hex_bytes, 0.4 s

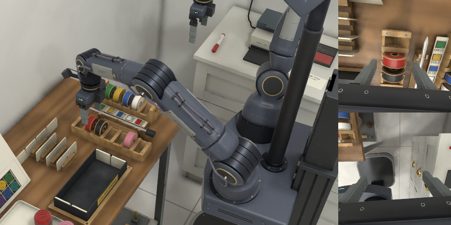R 185 1122 1638, 0 100 0, 38 0 93, 110. L -166 1311 1386, 0 100 0, 45 0 89, 70. Base. Camera 1407, 5 68 73, 100 -7 0

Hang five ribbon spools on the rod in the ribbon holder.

8008008008008008000007F480199A8008008005CA800800800
